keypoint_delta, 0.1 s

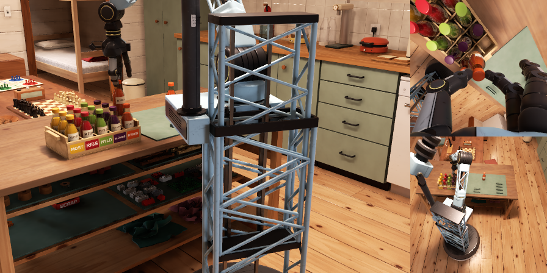R -364 408 1915, 1 100 8, 7 -8 99, 23, tips 0 -24 176, 30 95 176, 0 22 178, -30 95 176. Base. Camera 1464, 0 33 95, 100 0 0

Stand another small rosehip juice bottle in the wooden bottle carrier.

R499504501501499515499502484t500511496i500500500m500484494r500500500 B500500500
